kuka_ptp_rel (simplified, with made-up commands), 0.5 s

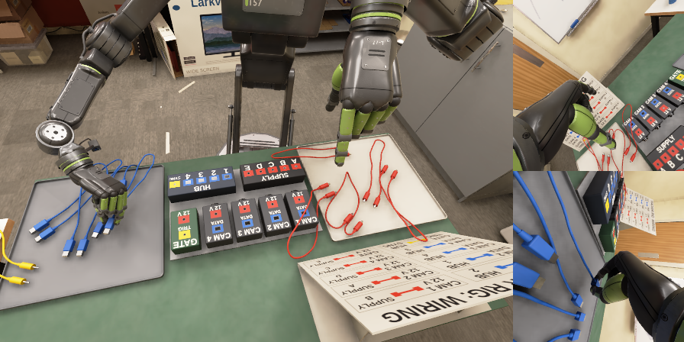R joints 39 45 -36 54 108 -53 -131, 610 -367 45, 68 0 -73, 1 100 0, 3, tips 15 35 124, 15 60 126, 7 44 65, -10 41 58, -21 41 52. L joints 86 29 -62 98 55 -98 57, 552 106 351, 0 0 -100, -100 0 0, 72, tips 15 12 123, 15 -105 124, 6 -44 74, -10 -40 66, -21 -39 60. Torso joints 434. Base. Camera 831 -20 625, -57 1 -82, -5 100 5

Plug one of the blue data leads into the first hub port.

R: PTP_REL {A1 0.16, A2 0.14, A3 -0.01, A4 0.34, A5 -0.19, A6 -0.06, A7 0.47}
R: GRIP(0.0)
R: SET_middle({middle_x 0.1, middle_y 1.1, middle_z -1.5})
R: SET_ring({ring_x -0.7, ring_y 1.9, ring_z -1.8})
R: SET_little({little_x -0.3, little_y 0.9, little_z -2.0})
L: GRIP(71.7)
